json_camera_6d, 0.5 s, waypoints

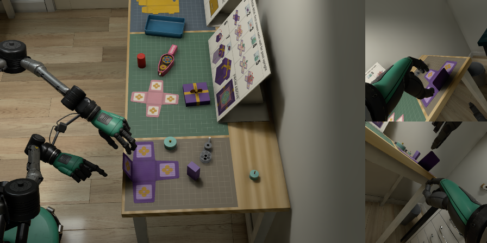R -320 196 1602, 53 67 52, 74 -6 -67, 0, tips 33 78 95, 29 110 121, 5 40 64, -10 38 59, -22 38 55. L -195 85 1481, 35 69 63, -80 -13 59, 52, tips 15 -14 124, 24 -80 125, 6 -84 125, -10 -40 66, -22 -39 60. Base. Camera 2154, 1 -58 -81
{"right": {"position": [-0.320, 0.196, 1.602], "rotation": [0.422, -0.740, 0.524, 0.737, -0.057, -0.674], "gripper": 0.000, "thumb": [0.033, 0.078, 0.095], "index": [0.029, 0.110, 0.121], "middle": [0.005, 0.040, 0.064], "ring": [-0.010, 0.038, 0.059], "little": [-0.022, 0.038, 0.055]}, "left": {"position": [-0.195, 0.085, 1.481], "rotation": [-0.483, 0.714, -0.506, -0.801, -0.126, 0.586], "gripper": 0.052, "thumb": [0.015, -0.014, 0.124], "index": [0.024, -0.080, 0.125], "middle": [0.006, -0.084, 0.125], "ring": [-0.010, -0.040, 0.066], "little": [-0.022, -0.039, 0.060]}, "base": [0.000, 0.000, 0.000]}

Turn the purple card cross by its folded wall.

{"right": {"position": [-0.320, 0.196, 1.602], "rotation": [0.422, -0.740, 0.524, 0.737, -0.057, -0.674], "gripper": 0.000, "thumb": [0.033, 0.078, 0.095], "index": [0.029, 0.109, 0.122], "middle": [0.005, 0.040, 0.063], "ring": [-0.010, 0.038, 0.059], "little": [-0.022, 0.038, 0.055]}, "left": {"position": [-0.202, 0.121, 1.463], "rotation": [0.056, 0.814, -0.579, -0.908, 0.282, 0.309], "gripper": 0.028, "thumb": [0.015, -0.025, 0.124], "index": [0.024, -0.069, 0.125], "middle": [0.006, -0.069, 0.125], "ring": [-0.010, -0.040, 0.066], "little": [-0.021, -0.038, 0.060]}, "base": [0.000, 0.000, 0.000]}
